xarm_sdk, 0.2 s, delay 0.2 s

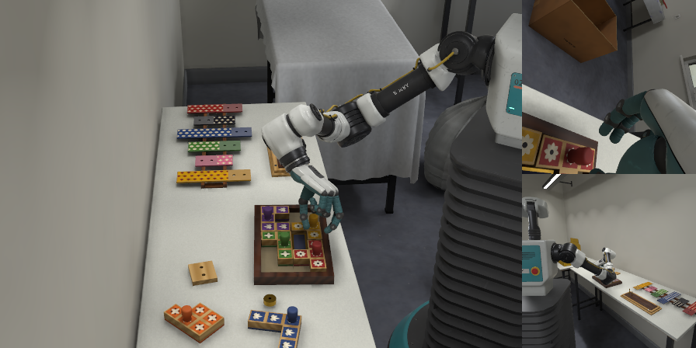R 507 -321 98, 42 14 -89, -20 98 6, 36, tips 15 21 124, 24 72 125, 7 72 125, -10 40 66, -22 39 59. Base. Camera 1692 274 1034, -72 -46 -52, -53 85 -1
arm.set_servo_cartesian([507.2, -320.9, 98.0, 176.1, 26.2, -170.4])
arm.set_gripper_position(315)
arm.move_thumb(14.7, 21.4, 124.2)
arm.move_index(23.9, 72.1, 125.1)
arm.move_middle(6.6, 72.0, 125.1)
arm.move_ring(-10.2, 40.1, 65.9)
arm.move_little(-21.8, 39.5, 59.0)
base.move(0.0, 0.0, 0.0)

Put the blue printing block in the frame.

arm.set_servo_cartesian([476.2, -342.5, 105.9, 174.9, 26.3, -163.6])
arm.set_gripper_position(316)
arm.move_thumb(14.4, 20.9, 124.3)
arm.move_index(23.8, 72.7, 125.1)
arm.move_ring(-10.2, 40.6, 65.4)
arm.move_little(-21.0, 38.7, 59.7)
base.move(-0.1, -0.1, 0.0)
